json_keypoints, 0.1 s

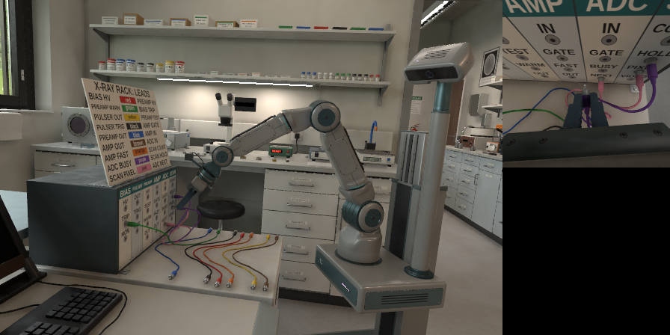R 691 -87 125, 59 -13 -79, -23 -97 -1, 12. Base. Camera 711 1079 439, -21 -97 -15, -98 21 6
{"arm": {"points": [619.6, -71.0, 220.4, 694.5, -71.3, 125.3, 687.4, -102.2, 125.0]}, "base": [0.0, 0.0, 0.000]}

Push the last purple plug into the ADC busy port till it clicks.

{"arm": {"points": [633.3, -92.0, 200.6, 706.4, -106.7, 106.1, 699.5, -125.9, 106.0]}, "base": [-0.1, 0.0, 0.000]}
